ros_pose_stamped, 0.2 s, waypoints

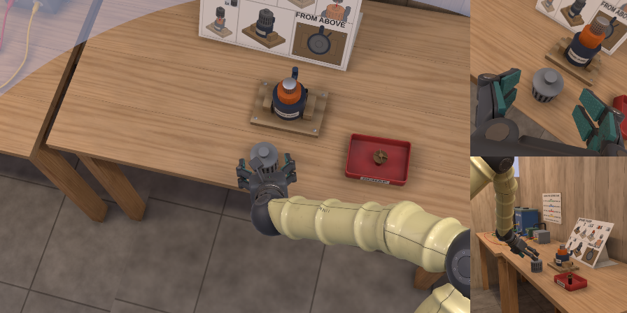R 583 193 108, 58 43 -69, 60 -80 0, 94. Camera 148 -124 1507, 28 26 -92, 52 -85 -8
pose: {position: {x: 0.5830, y: 0.1928, z: 0.1082}, orientation: {x: -0.872, y: -0.290, z: -0.373, w: 0.125}}
gripper: {position: 0.0942}

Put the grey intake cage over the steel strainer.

pose: {position: {x: 0.5963, y: 0.2017, z: 0.0875}, orientation: {x: -0.873, y: -0.290, z: -0.373, w: 0.125}}
